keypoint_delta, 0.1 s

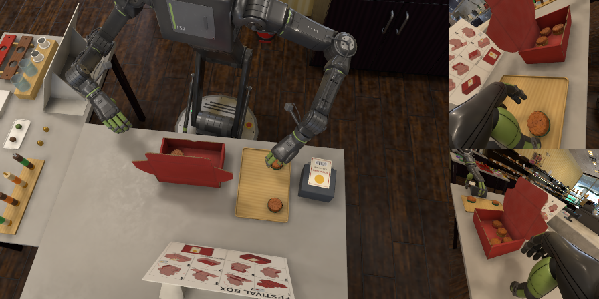R -414 1055 638, 31 95 -7, 53 -23 -82, 57, tips 15 11 124, 21 83 125, 4 83 125, -12 83 121, -27 85 109. L 163 1149 524, -3 100 9, 81 -2 59, 76, tips 15 -1 124, 24 -92 126, 6 -92 126, -10 -40 66, -22 -39 59. Base. Camera 2011, -3 90 43, 100 4 0

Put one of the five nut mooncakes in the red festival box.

R500500500498501503502499496t500500500i500500500m500500500r500499500 L500526500504500503497501498t500500500i500499500m500500500r500500500l501499499 B500500500
